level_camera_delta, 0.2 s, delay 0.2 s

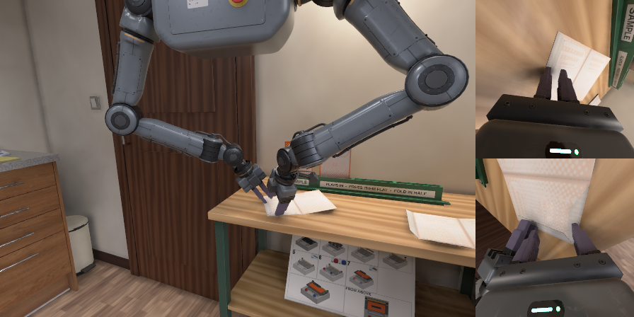R 116 330 839, -15 83 54, 22 56 -80, 65. L 92 343 926, 56 82 14, 80 -58 19, 17. Base. Camera 1164, -1 21 98, 100 3 0

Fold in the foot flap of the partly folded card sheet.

R523495501502500501502 L498507499499500501501
